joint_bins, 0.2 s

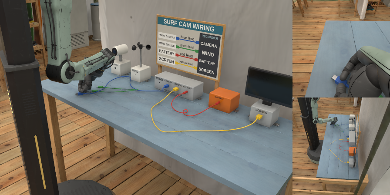R joints -34 -13 104 37 -96 -42, 186 240 817, -50 -19 -85, -2 98 -21, 0, tips 22 42 129, 24 72 132, 8 52 90, -13 49 80. Torso joints 747. Base. Camera -219 -1259 1491, 43 80 -42, 88 -48 0

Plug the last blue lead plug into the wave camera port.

130 127 129 129 129 128 10 128 128 128 128 127 127 128 128 128 128 128 128 128 128 128 128
